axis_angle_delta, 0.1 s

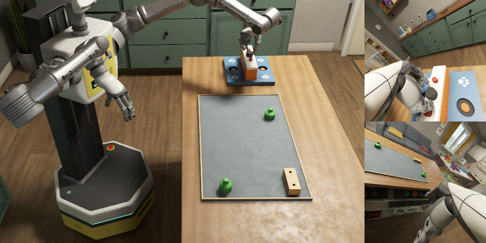R 378 -219 196, 0 0 -100, 98 -21 0, 104, tips 9 -10 133, 25 112 135, 7 113 135, -11 113 131. L 632 521 135, 0 2 -100, 91 -41 -1, 43, tips 14 -21 134, 26 -80 135, 7 -81 135, -11 -44 71. Base. Camera 1110 -1109 1052, -36 68 -63, 89 45 -2

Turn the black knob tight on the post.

right position: 0.0 0.0 0.0; thumb: 0.0 0.0 0.0; index: 0.0 0.0 0.0; ring: 0.0 0.0 0.0
left position: 0.0 0.0 -0.1; rotation: 0.24 0.72 -0.66 0.3; gripper: 4.2; thumb: 0.0 -0.1 0.0; index: 0.0 0.2 0.0; middle: 0.0 0.2 0.0; ring: 0.0 0.0 -0.1
base: 0.0 0.0 0.0
